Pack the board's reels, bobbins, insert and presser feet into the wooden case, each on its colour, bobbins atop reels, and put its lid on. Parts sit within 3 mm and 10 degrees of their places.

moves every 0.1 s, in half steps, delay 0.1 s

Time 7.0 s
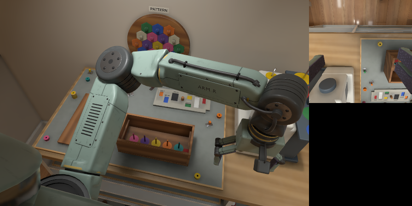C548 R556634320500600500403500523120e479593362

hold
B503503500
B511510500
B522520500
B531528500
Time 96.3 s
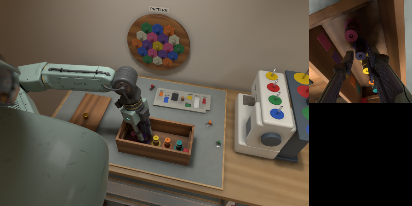C548 R489677372518598488555500583028e388620380

R500498500
R500488500
R500474500
R500452503
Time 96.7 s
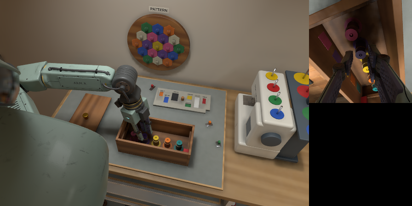C548 R489674372518598488555500583028e388619380

R503436505502502501503e510466500
R514436517502512501500e525466510
R527450533502522504500e542474524
R542474553503534505500e565488538
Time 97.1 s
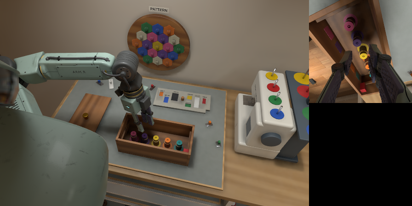C548 R492662375516598488562499578031e392613382

R555498566505544507500e580500545
R561512574508550506500e588506544
R564516579509552505500e588508538
R564522579510552503500e587512533
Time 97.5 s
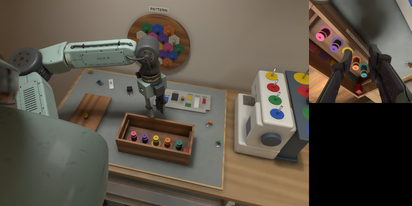C548 R504663391508599488585500553031e410613391

R564528579510552503500e588516528
R561532576510550503500e580518522
R563536578512550502500e577516517
R561536576513550500500e575518513
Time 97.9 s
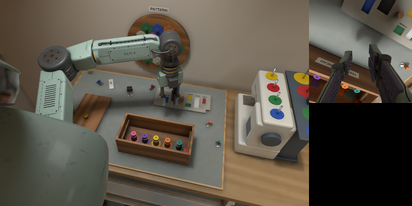C548 R517669407501600492598500518031e428617396

R561538576513550500500e573516509
R555534569511544499500e563516505
R545528558510536498500e550512502
R532518540507526498500
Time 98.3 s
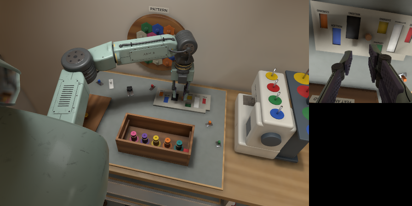C548 R529675421500600498599500486031e442620398

R518512522504516498500
R507506511
hold
hold
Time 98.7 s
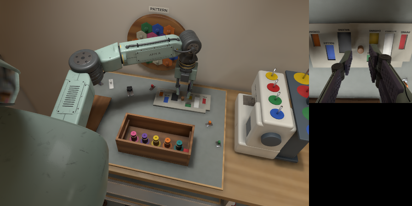C548 R531677424500600499598500479031e445621398

hold
R502520501
R502540501
R500542500
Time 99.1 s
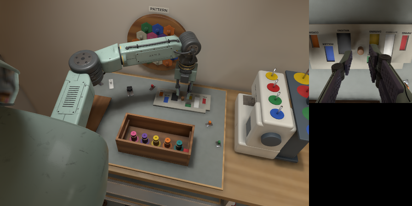C548 R531681424500600500598500479031e445623398

R500530500502500501469
R500516500
R500508500
R500504500
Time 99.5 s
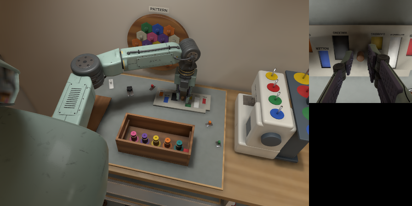C548 R531685424500600500598500479020e445626398

hold
hold
hold
hold
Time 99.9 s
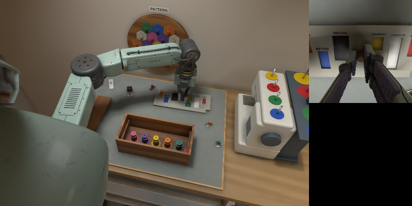C548 R531686424500600500598500479012e445626398

hold
R500488500
R500472500e498482499
R495450493e491472498
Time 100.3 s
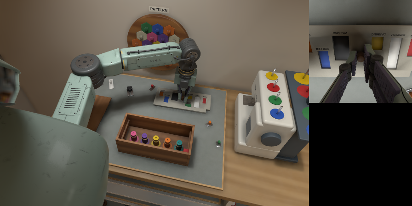C548 R531683424500600500598500479012e445624398

R490434481498500499500e484464497
R479432462e471464497
R469436446e457468496
R461446431497500500500e450474495
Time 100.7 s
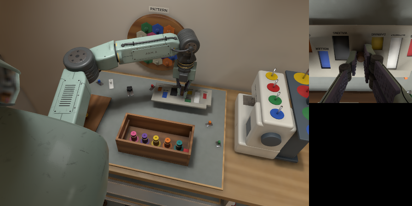C548 R526668415501600500598499479012e439617397

R457454420496502499500e448478494
R452460414e447482492
R450468412494502501500e448484491
R449478411e448492491
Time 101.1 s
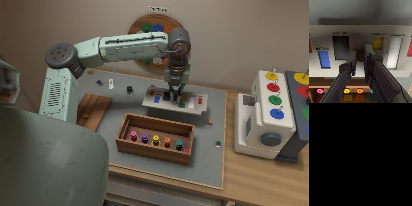C548 R518661400502600499597498478012e427613395

R450486410494500501500e451496491
R450492407496500499500e452496489
R450498410496502499500e453496487
R452504417
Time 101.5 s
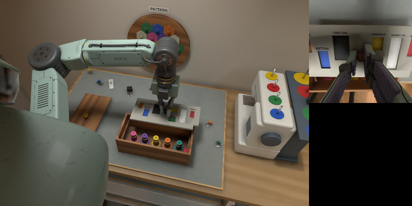C548 R507659381503600497597497477012e417612393

R460506429494502501500
R473506452
R484504472
R493502486
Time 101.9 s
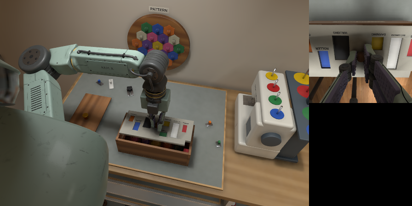C548 R501661369503600495597496477012e412613392

hold
hold
hold
R501506498
R501512498500498500500
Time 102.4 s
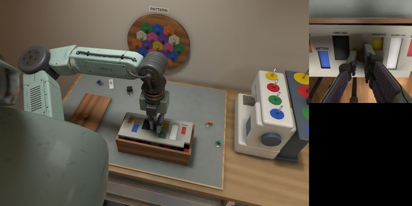C548 R501661369502600494597496477012e412613392

R501514498e497502500
R500510500e496498499
R497506503
R496504507
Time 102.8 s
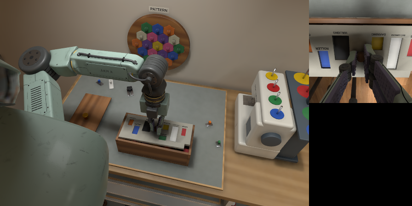C548 R501663369503600494597496477012e412614392

R496504505503500500500
R500506500506500502500
R501508498509500505500
R501508498507500504500
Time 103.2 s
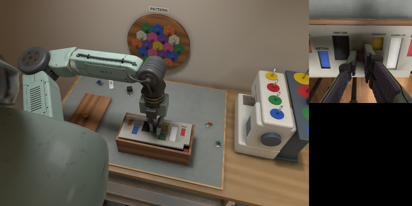C548 R501665369501600497597498478012e413613392

R501504498504500501500
R500502500
hold
hold
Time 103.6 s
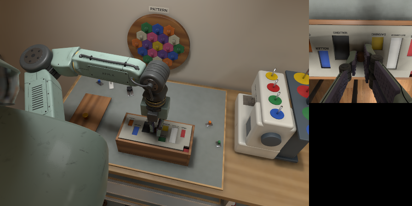C548 R501666369500600500597500478012e413612392

R500512500
R500524500
R500530500
R500530500
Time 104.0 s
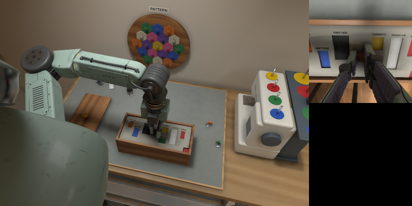C548 R501670369500600500597500478012e413615392

R500520500
R500508500
R500502500
hold
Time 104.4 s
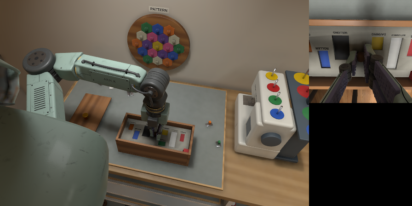C548 R501673369500600500597500478012e413616393

hold
hold
R500500500501500498510
R500500500501500498509
R500500500500500500500
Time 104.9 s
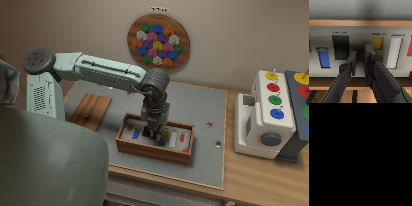C548 R501673369501600500597499478016e413616393

hold
R500494500e501490498
R500482500e500484497
R497464503500500500505e497480495
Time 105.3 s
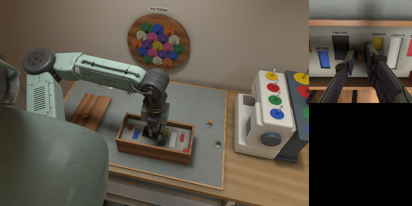C548 R501672369500600500597500478021e413615392

R494446508500498500500e494474492
R486444520500492500500
R474454535500486500500
R458476554500478500500
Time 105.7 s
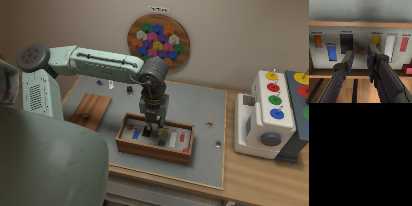C548 R498660373501600500599499483026e409610390

R446498572500472500500
R440512580500470500500e430512468
R437516583500470500500e437508466
R437516583502468501500
